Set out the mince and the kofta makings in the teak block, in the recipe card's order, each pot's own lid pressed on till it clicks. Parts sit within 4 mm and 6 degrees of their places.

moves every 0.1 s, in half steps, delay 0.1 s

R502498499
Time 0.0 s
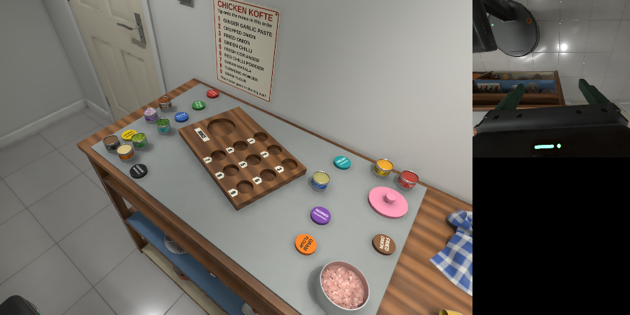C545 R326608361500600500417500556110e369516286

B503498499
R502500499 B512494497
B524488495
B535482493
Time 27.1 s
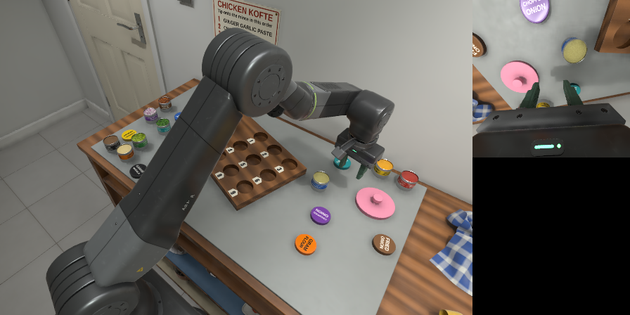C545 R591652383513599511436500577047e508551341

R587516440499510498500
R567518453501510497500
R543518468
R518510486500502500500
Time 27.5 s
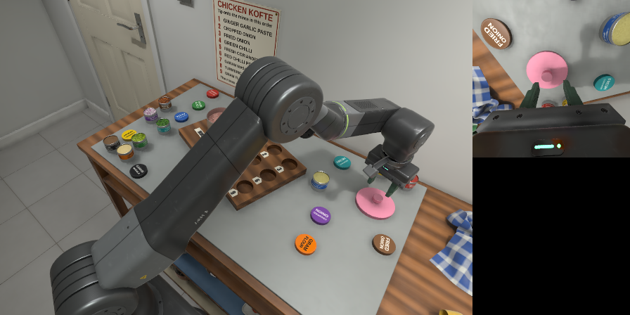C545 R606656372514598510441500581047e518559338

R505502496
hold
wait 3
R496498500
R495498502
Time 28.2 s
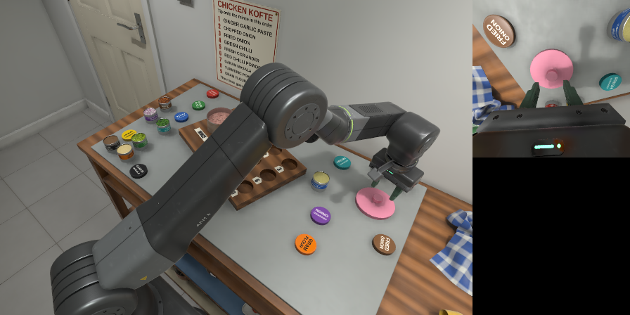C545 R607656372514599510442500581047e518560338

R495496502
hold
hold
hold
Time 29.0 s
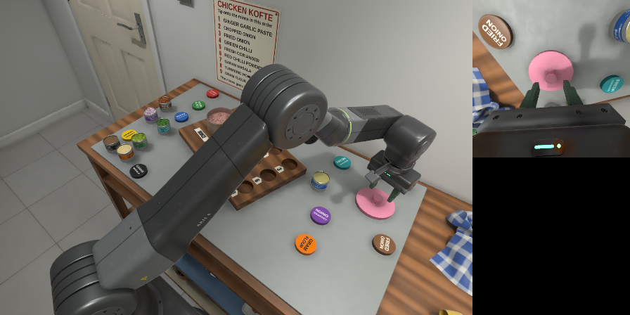C545 R606661372514599510442500581047e519562339

R496536500
R497526499499500498467
R497514499
R497506499
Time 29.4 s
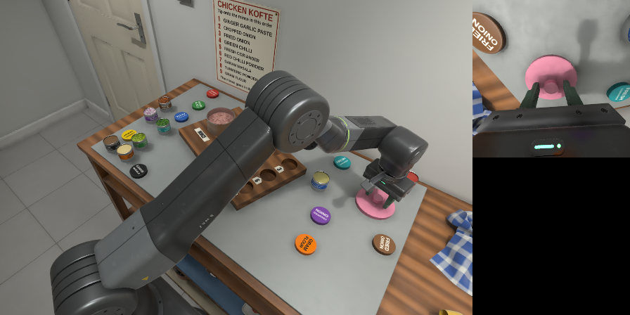C545 R606667372514599510442500581047e521564340

hold
hold
hold
hold
R498492501
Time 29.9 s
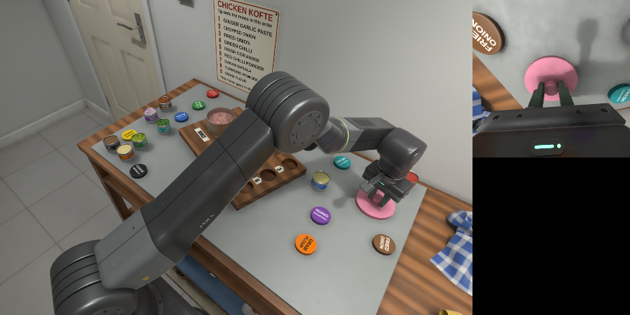C545 R606668372514599510442500581026e521565340

R498486501
R497470499
R496458500
R496450500
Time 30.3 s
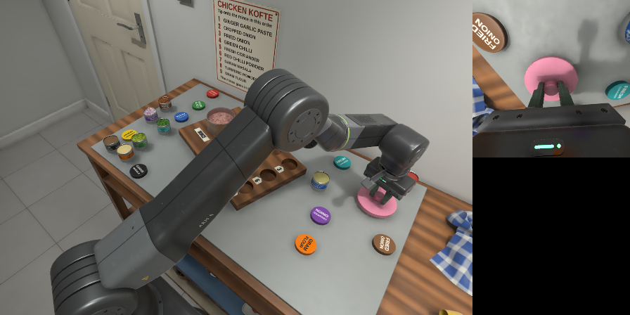C545 R606661372514598510442500581026e519562339

R498454501
R497470499
R497490499
R497498499
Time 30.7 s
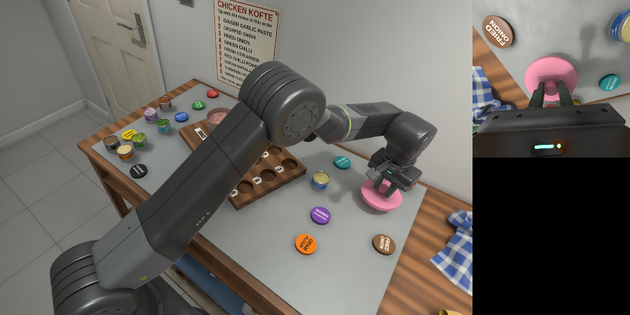C545 R606656372514599510442500581026e518560338

hold
R496496500
R485486506
R471476517500498500500
R447472534500494500500
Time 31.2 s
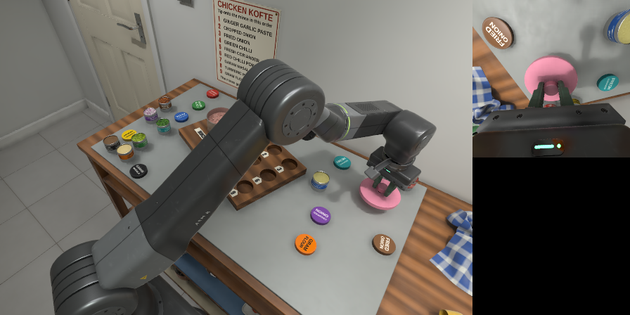C545 R604654374514598510441500581026e516557338

R425474548500490500500
R412478559500490500500
R409482560500490500500
R410488559501490502500
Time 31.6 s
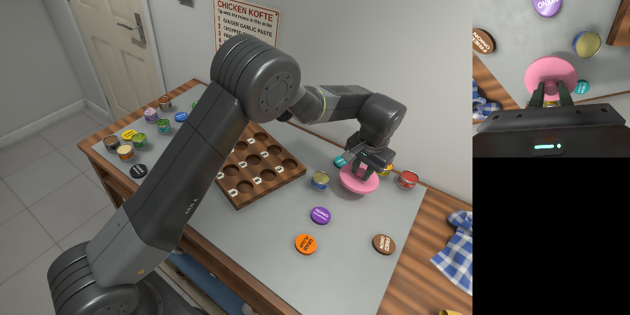C545 R587650385514598511435501576026e505549342

R410488559501490502500
R410488558500488500500
R408490558500488500500
R410490558500490500500
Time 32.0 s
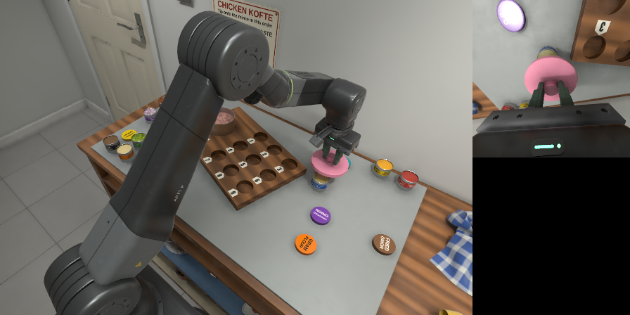C545 R568648398513599512429501571026e494543346

R410490559500490500500
R410488559501488502500
R410488559501488502500
R410488558500490500500
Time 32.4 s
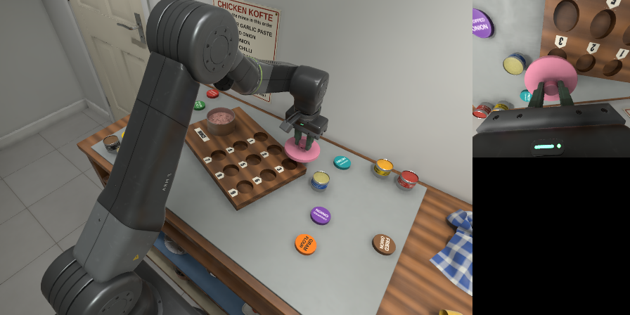C545 R549646411511599513424500565026e484540351

R410490558502490499500
R411490557503490501500
R411490557501490502500
R410490559500490500500
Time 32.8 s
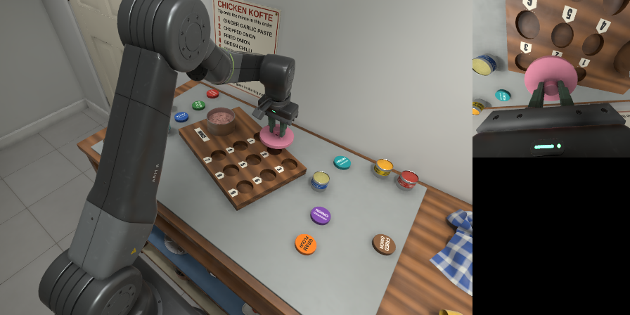C545 R530644424510599514420500559026e474539354

R410490559500488500500
R411488557500488500500
R411488557501490502500
R411490557501490502500
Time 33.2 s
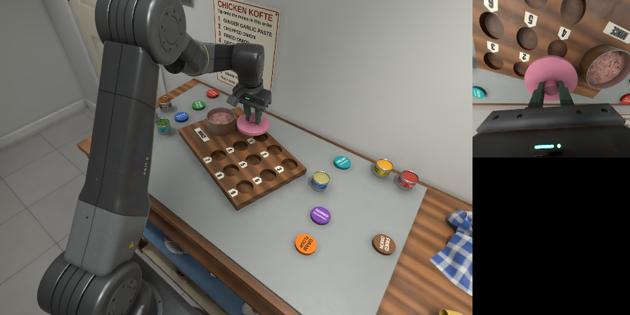C545 R511642437509599514415500553026e464539359

R411492557500488500500
R413494556500488500500
R418498552500490500500
R437504541503492501500
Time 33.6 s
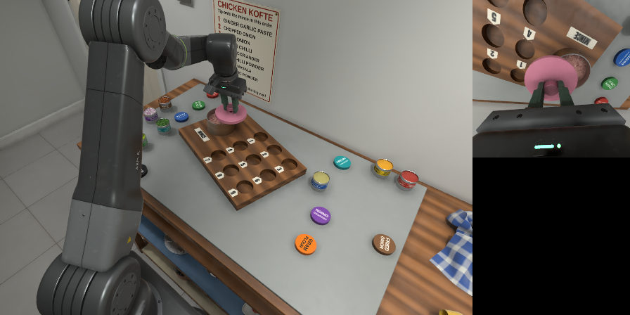C545 R493641450508599515411501546026e456542365

R457508526
R481506511501498502500
hold
R501498497
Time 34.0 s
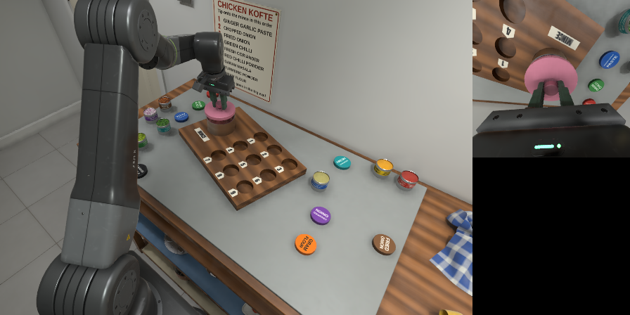C545 R487643454507599515410500544026e454544367

hold
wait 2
R502498495
R504498494
hold
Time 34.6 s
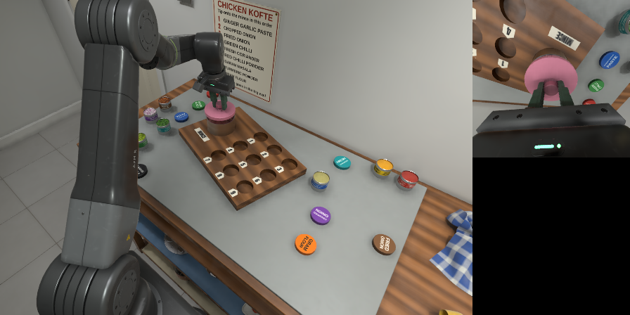C545 R487643454507599515410500544026e454543367

hold
hold
R501510497
R501520497
R501526497
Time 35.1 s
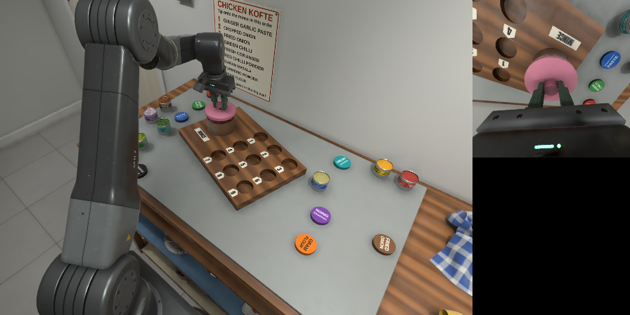C545 R488645453507599515410500544026e454544368

R499524498
R499524498
R501522497
R501520497
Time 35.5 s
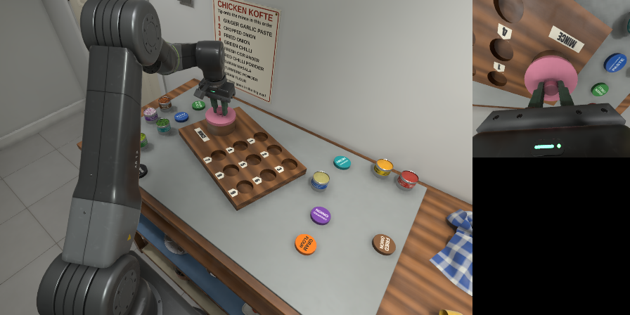C545 R488650454507599515410500544026e454546369

R501528497500500500500
hold
hold
R501518497
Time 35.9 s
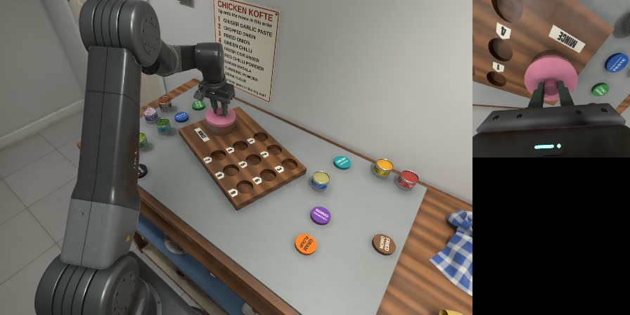C545 R488650454508598517410500544026e454546369

R501506497
R501494497
R501486497
R501482497
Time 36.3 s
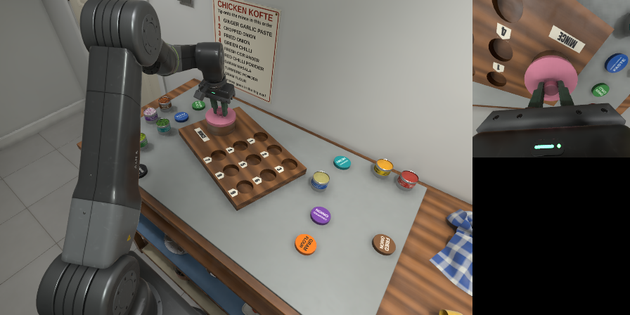C545 R488650454508599515410500544026e454546369

hold
R498490496
hold
hold
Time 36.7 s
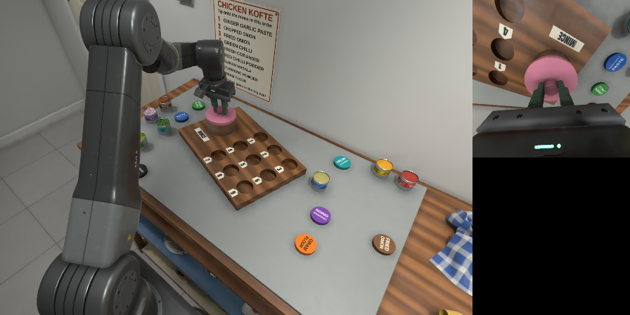C545 R488648454508599515410500544026e454545369

R501502497
R501510497500500500515
R501508497
hold
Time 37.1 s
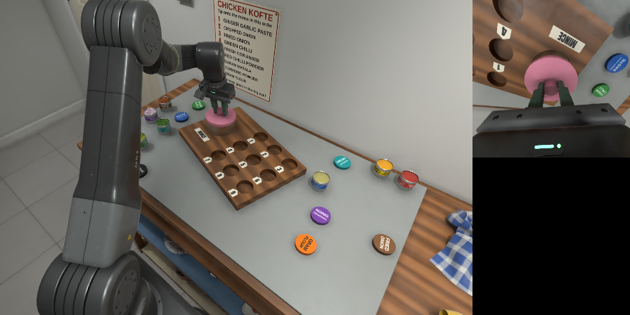C545 R488650454508599515410500544027e454546369

hold
hold
hold
R500480496
R504458494500500500527
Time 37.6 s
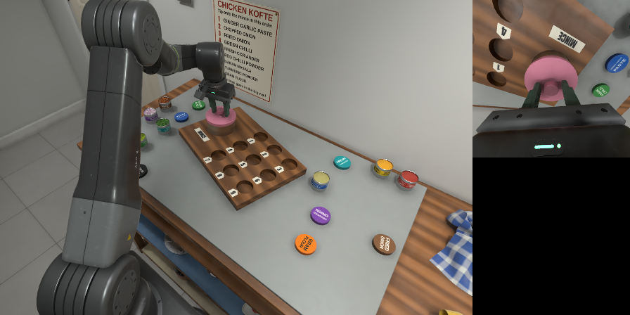C545 R488649454508599515410500544041e454546369

R523444479502502499500
R546446460500506500500
R567464444500508500500
R580486434500508500500
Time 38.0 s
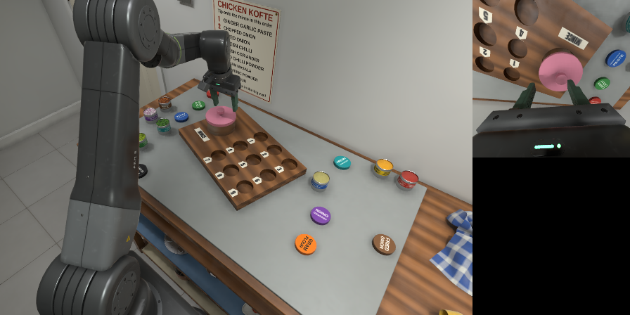C545 R496638447508598515412500547068e457540362

R585504430500508500500
R585508430500510500500
R585512430500510500500
R585512430500508500500
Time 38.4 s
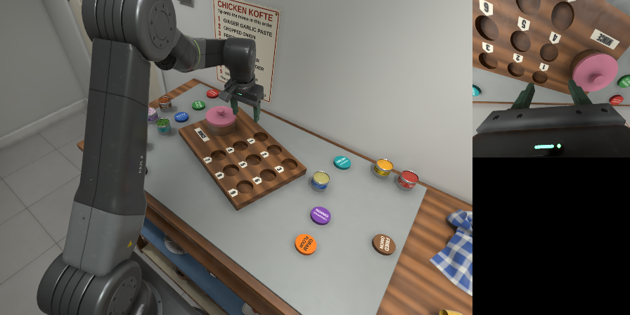C545 R517641430509598515415500553068e466536355

R583514430500508500500
R583516430500510500500
R584514432499510498500
R583514430499508498500
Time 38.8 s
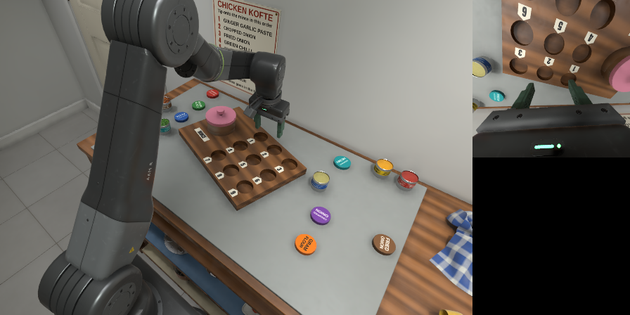C545 R532644417510598514418500558068e474536350

R583514430500508500500
R583514430500510500500
R584516432499510498500
R582516433499508498500
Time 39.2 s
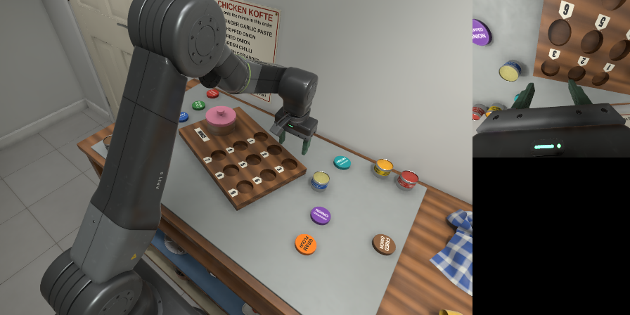C545 R550647403511598514422500563068e484537346

R580518434500508500500
R575520436500508500500
R557522451499508498500
R536520469
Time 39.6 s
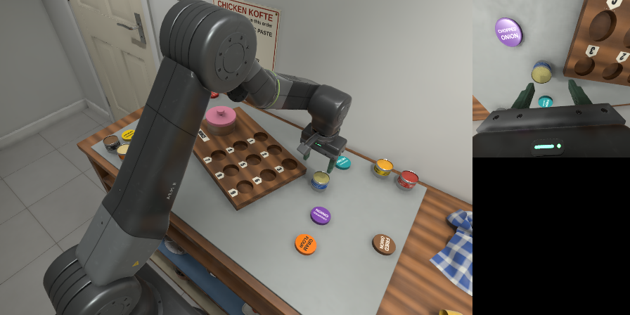C545 R566652390511598513426500567068e494541343

R516512486
R504502494
R497498499500500500500
R497498499
R497500499
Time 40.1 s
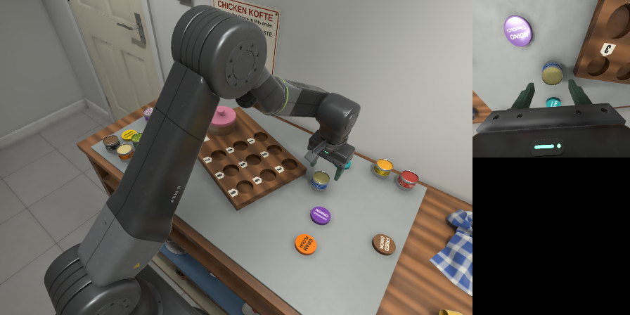C545 R568653388512598513427500568068e495542342

R496510500
R495524502
R495538502
R496544502
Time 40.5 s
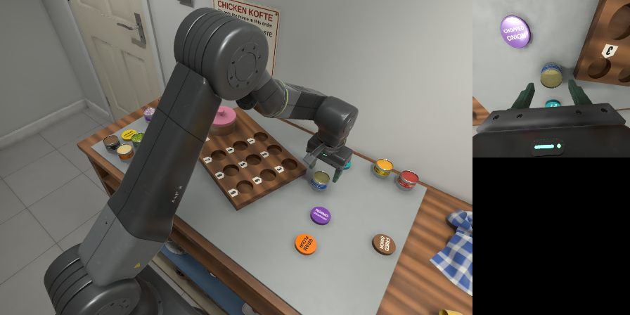C545 R567658389512599513427500568068e497544344

R497538499
R499528498500500500469
R499516498
R497508499
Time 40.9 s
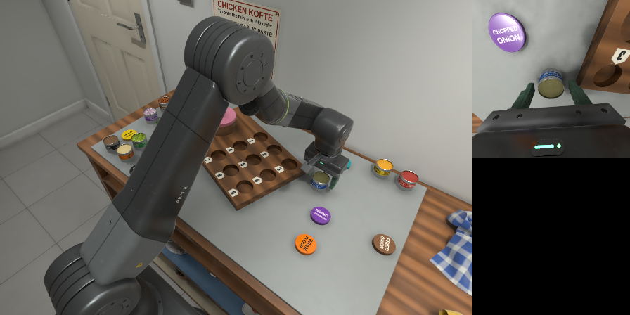C545 R567665389512599513427500568067e499547346

R497502499
hold
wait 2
R499494498
R499486498
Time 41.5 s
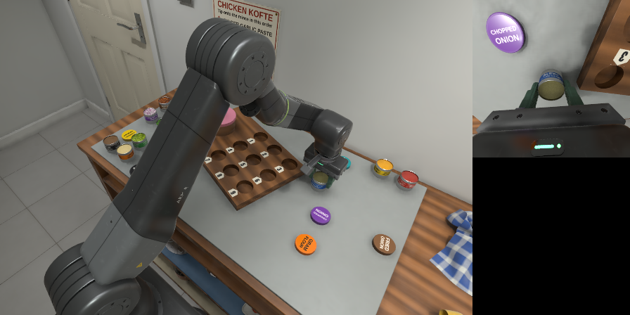C545 R567665389512599513427500568049e499547346

R497470499
R497454499
R497446499
R497450499
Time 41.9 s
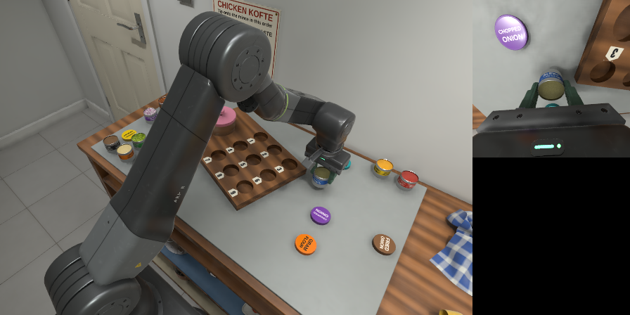C545 R567656388512599513427500568049e496543344

R500468500
R500488500
hold
hold
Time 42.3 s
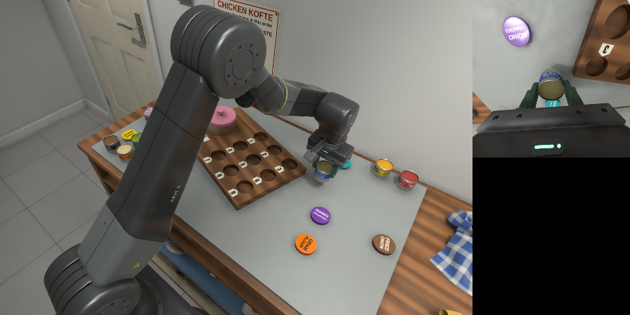C545 R567654389512599513427500568049e495542343

hold
hold
R496498500
hold
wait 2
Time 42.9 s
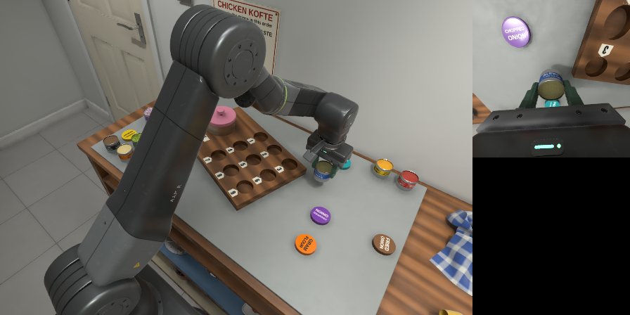C545 R567654389512599513427500568049e495542343

R488488512
R473480527
R453480552
R437486570500498500500
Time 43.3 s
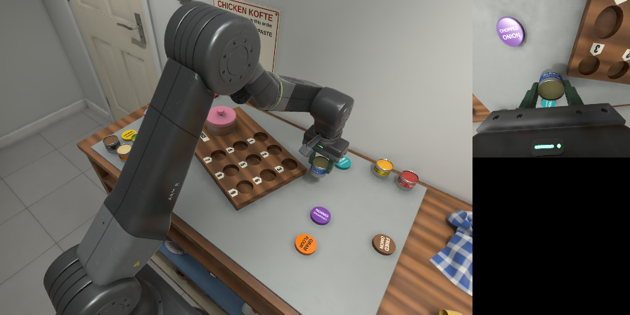C545 R562651395512599512427500568049e491541345

R429492582500496500500
R427496583500496500500
R426498581500496500500
R426498581502496499500
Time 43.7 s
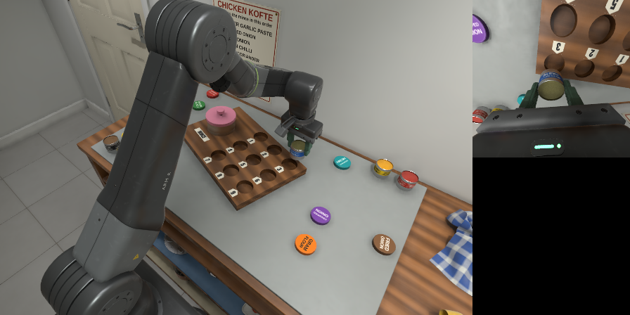C545 R547650412512599512425501566049e483541352

R425500583
R427502583501498502500
R428504580501496502500
R433506576
